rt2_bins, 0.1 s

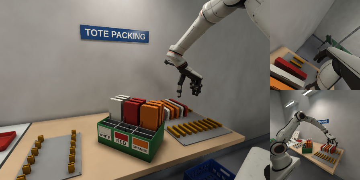R 577 -421 162, -1 -2 -100, -34 -94 2, 108, tips 21 3 177, 34 132 178, 8 134 178, -16 57 94, -31 56 85. Base. Camera 146 399 395, 74 -63 -24, -64 -77 2

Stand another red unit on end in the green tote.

0 128 128 128 128 128 128 62 128 130 128 128 128 128 128 128 128 128 128 128 128 128 128 128 128 128
